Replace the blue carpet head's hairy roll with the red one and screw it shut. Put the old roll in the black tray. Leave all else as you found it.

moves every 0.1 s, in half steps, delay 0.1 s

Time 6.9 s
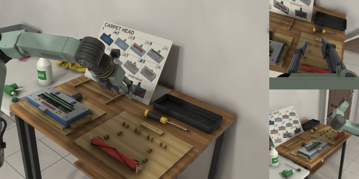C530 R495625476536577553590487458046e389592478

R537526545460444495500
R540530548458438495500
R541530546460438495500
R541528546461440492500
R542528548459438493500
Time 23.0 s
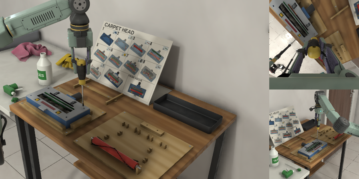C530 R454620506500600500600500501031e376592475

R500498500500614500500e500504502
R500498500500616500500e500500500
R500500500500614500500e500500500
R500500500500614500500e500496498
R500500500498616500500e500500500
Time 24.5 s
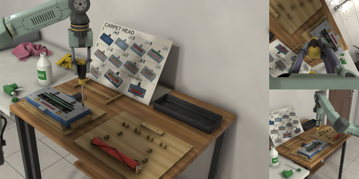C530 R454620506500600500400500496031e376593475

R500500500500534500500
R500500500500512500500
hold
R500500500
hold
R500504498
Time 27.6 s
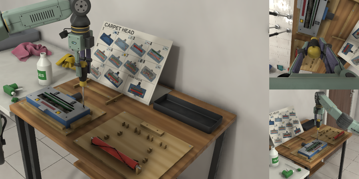C530 R455622505500600500534500594031e375584470

R500494500500430500500
R500488500500488500500
R500488500500552500500
R500494500500598500500e501538524
R500500500500614500500
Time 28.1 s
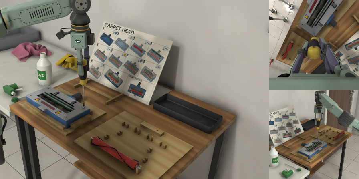C530 R455620505500600500530500595031e375582470

R500502500500614500500
R500500500500612502500e505524515
R500500500500612502500
R500500500500614500500
R500500500498616500500e505524513
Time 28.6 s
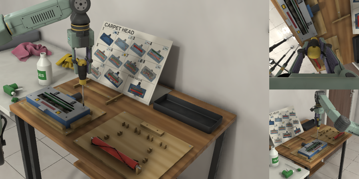C530 R455620505500600500595500532031e376589474

R500500500500614500500e503504503
R502498500500614500500e500500500
R500498500500614500500e500496498
R500500500500614500500e498500498
R500500500500612500500e497496497
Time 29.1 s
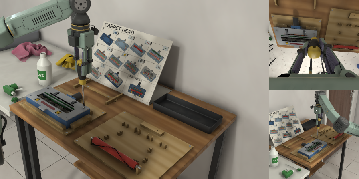C530 R455620505500600500574500433031e377592475

R500500500500616500500
R500498500500614500500e500500500
R500500500500614500500e500500500
R500500500500612500500e499492496
R500500500498616500500
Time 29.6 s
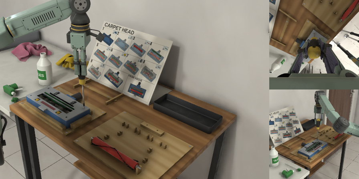C530 R455620505500600500468500405031e376592475

R500498500500616500500e500500500
R500500500500612500500e500498498
R498500498500614500500e499492496
R500500500500610500500e500500500
R500498500500590500500
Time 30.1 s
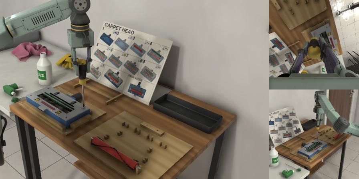C530 R455620505500600500402500480031e376592475

R500500500500568500500e502502502
R500500500500536500500
hold
hold
hold
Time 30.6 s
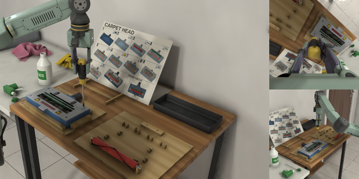C530 R455620505500600500401500512031e377592475

R500504500
R500508502500498500500
R500510502500488500500
R500508500500472500500
R500506498500436500500
R500504500500402500500
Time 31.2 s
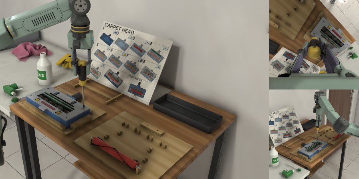C530 R455622506500600500400500496031e376591474

R500504500500386500500e493460479
R500504500500384500500
R500504500500382498500e497480488
R502504500500384498500e501490494
R502504500498382500500e502502502
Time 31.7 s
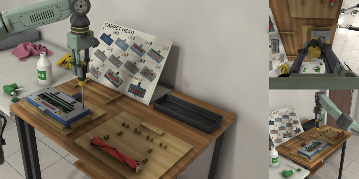C530 R454621505500600501445500416031e375584470

R502504500500380498500e498504502
R500504500500384498500e497506503
R500504500500382498500e499508504
R502504500500382498500e498502500
R502504502500382498500e500500500
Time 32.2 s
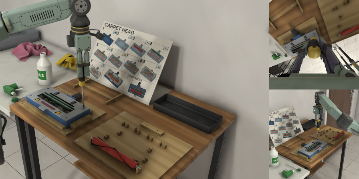C530 R455621505500600500548500412031e375584470

R502504502500382498500e500498498
R500504502500380498500e498506502
R500504500500380500500e498502500
R500504500500384500500e498504502
R500504500500382500500e498506502
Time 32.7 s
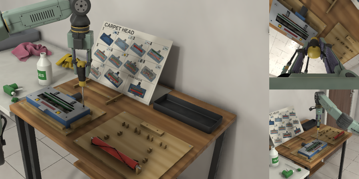C530 R455621505500600500600500503031e375584470

R500504500500380500500e498504502
R500504500500382500500e500500500
R500504500500384500500e500498500
R500504500500380500500
R500502502500388500500
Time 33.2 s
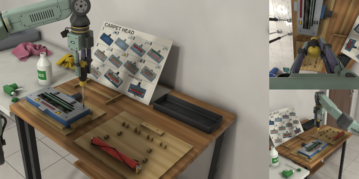C530 R455621505500600500533500594031e375582469

R500494500500434500500
R500488500500490500500
R500488500500550500500e505520515
R500494500500596500500
R500500500498616500500
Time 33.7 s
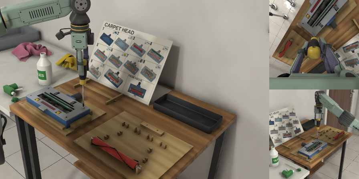C530 R455620505500600500509500600031e375580468

R500500500500616502500
R500500500500614500500e505524515
R500500500500614500500
R500500500500614500500
R500500500500614500500e505524513
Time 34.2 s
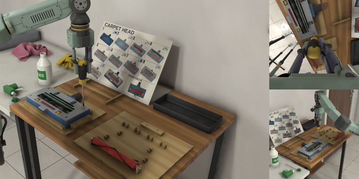C530 R455620505500600500591500541031e376589473

R502500500500614500500e503506503
R500500500500612500500e500500500
R500500500500614500500e498496498
R500500500500616500500
R500498500500612500500e500500500
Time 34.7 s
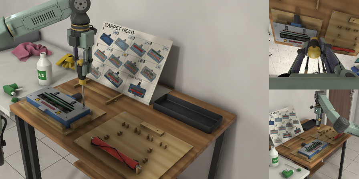C530 R455620505500600500574500433031e377592475

R500500500500614500500e500502500
R500498500500612500500e499494496
R500500500500618500500e500500500
R500500500500616500500e497494497
R500500500500614500500
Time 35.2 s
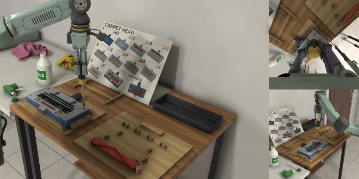C530 R455620505500600500488500401031e377592475

R500498500500614500500e500500500
R500500500498616500500e500500500
R500500500498616500500e499492496
R500500500500610500500e500500500
R500498500500592500500
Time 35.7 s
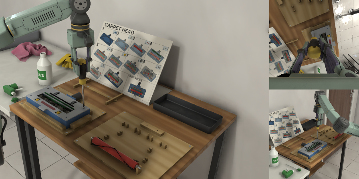C530 R455620505500600500408500461031e377592475

R500500500500564500500e500502500
R500500500500536500500
R500500500500512500500
R500498500
hold
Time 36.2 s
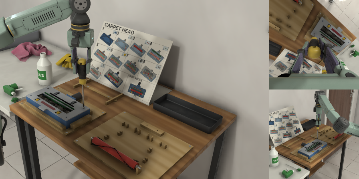C530 R455620505500600500401500512031e377592475

hold
R498504500
R498508502
R500510502500488500500
R500510500500472500500
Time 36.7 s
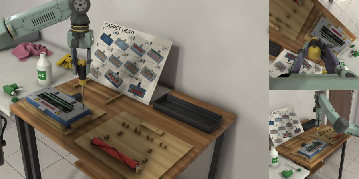C530 R455621506500600500401500511031e376593475

R500506498500436500500
R500504500500402500500
R502504500500386500500e495460479
R502504500500382500500
R500504500500380500500e497478486
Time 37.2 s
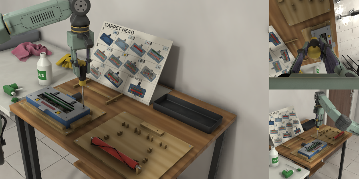C530 R455621506500600500421500439031e375587472

R500504500500382500500e499492494
R502504500500382500500e498502500
R502504500500382500500e498502500
R502504500500382498500e498504502
R500504500500382498500e497508503
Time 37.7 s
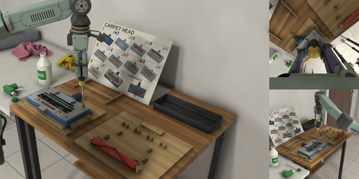C530 R455621505499600500517500401031e375584470

R500504500500380498500e498502500
R502504500500382500500e498506502
R502504500500380500500e500498498
R500504500500380500500e498502500
R500504500500380498500e498498498
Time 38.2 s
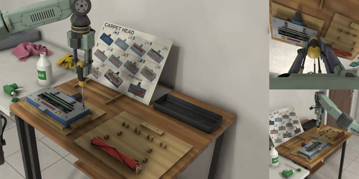C530 R455621505500600500595500470031e375584470

R500504502500382500500e498504502
R500504502500382500500e501506504
R500504500500382500500e498504502
R500504500500382500500e498506502
R500504500500380500500e500498498
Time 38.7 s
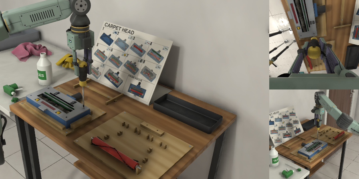C530 R455621505500600500570500571031e375584470

R500504500500382500500
R500502500500388500500
R500494500500434500500
R500488500498488502500
R500488500500550502500
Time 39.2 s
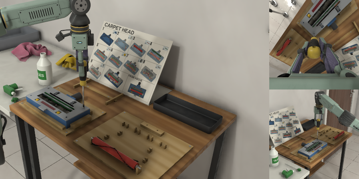C530 R455620505500600500496500600031e375578467

R502494500500596500500e501536524
R500500500500616500500
R500502502500614500500
R500500500500616500500e504526516
R500498500500616500500
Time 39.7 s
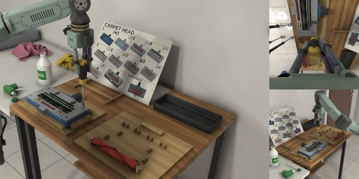C530 R455620505500600500574500567031e376586472

R500498500500614500500
R500500500500614500500e505526515
R500500500500614500500e503508505
R500500500500616500500
R500500500500616500500e500498498
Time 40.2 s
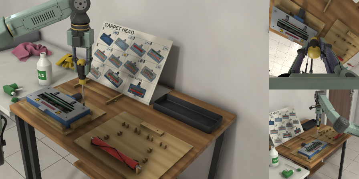C530 R455619505500600500595500469031e377592475

R500500500500614500500e500498498
R500498500500612500500e499492496
R500500500500616500500e500502502
R500500500500612500500e500494498
R500500500500616500500
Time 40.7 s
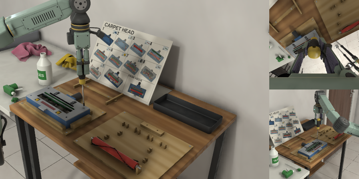C530 R455620505500600500520500402031e377592475

R500498500500616500500e500498498
R500500500500616500500e500500500
R500500500500614500500e499492496
R500500500498616500500e500500500
R500500500500614500500e500496498
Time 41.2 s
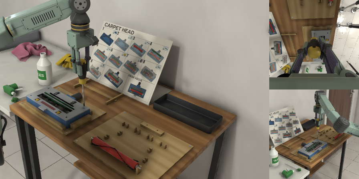C530 R455620505500600500424500435031e376592475

R500500500500610500500e500500500
R500498498500592500500
R500498500500566500500e502502502
R500500500500534500500
R500500500500512500500
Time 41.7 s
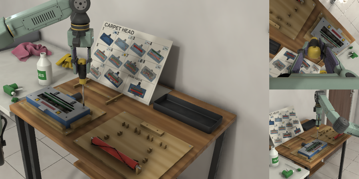C530 R455620505500600500400500509031e377592475

hold
hold
R498504500
R498508502500498500500
R498510502500488500500
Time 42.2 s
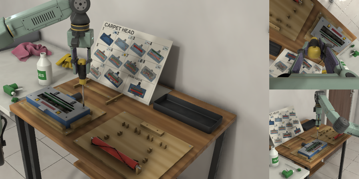C530 R455620506500600500401500511031e376593475

R500508500500472500500
R500504498500436500500
R500502500500404500500e494466483
R500504500500386500500
R502504500500382500500
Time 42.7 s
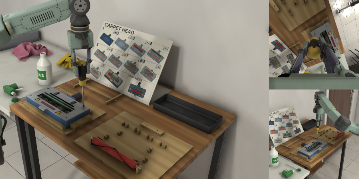C530 R454621506500600500414500448031e375587472

R502504500500380500500e500484490
R502504500500384500500
R502504500500384498500e498502500
R502504500500380498500e497506503
R502504500500384498500e498506502
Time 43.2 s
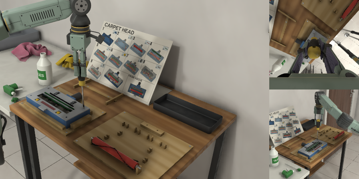C530 R455621505499600500497500400031e375583470

R502504500500384498500e497508503
R502504500500384498500e496504501
R502504500500382498500e497508505
R502504500500384498500e496504501
R502504502500380500500e498506502
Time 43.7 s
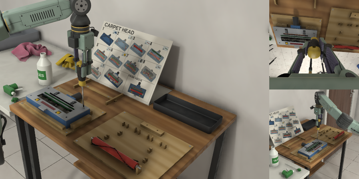C530 R455621505499600500586500450031e375584470

R500504502500380500500e500498498
R500504500502384500500e498502500
R500504500502384500500e496504501
R500504502500382500500e498502500
R500504502500380500500e498506502
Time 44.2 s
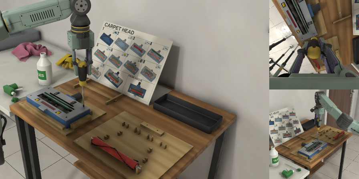C530 R455621505500600500584500554031e375584470

R500504500500382500500e498500498
R500504500500382500500
R500502500500390500500
R500494500500432500500
R500488500500488502500
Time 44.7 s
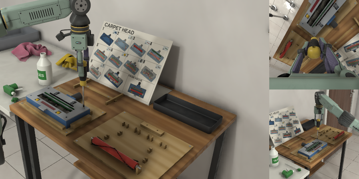C530 R455621505501600500497500600031e375580468

R500488500500550502500
R500494500500596500500e499538525
R500500500500618500500
R500500502500622500500
R502500500500620500500e505524515
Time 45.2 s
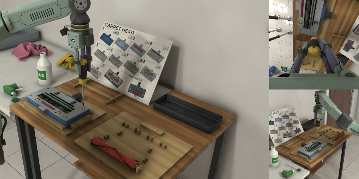C530 R455619505500600500559500581031e375584471

R500500500500620500500
R500500500500620500500
R500500500500618500500e505520511
R500500500500620500500e503508505
R500498500500620500500e500498500
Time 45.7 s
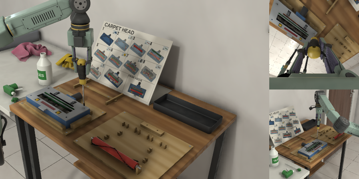C530 R455619505500600500596500472031e377592475

R500500500500618500500e500500500
R500500500500622500500e500498498
R500500500500620500500e500502500
R500498500500614500500e500500500
R500500500500594500500e497494497
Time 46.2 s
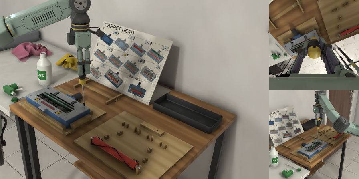C530 R455619505500600500530500404031e377591475

R500500500500566500500
R500500500500534500500
R500500500500514500500
hold
hold
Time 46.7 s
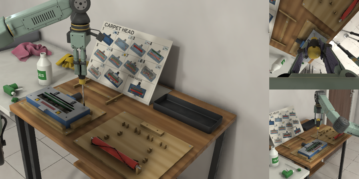C530 R455619505500600500488500401031e377592475

R498500500
R496502501
R496504499
R498506498500498500500
R500508500500488500500
R500508500500472500500
